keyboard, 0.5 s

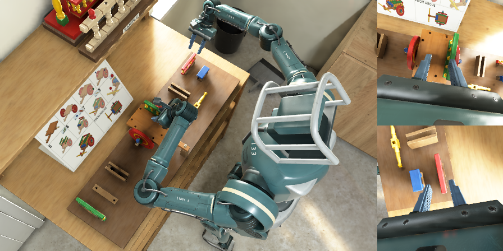R 127 1411 995, -27 86 -43, -84 0 54, 38. L -26 1326 620, -48 82 32, 55 0 84, 38. Base. Camera 1547, 6 92 40, 100 -7 0

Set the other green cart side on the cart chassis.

L> a54 f17 s98
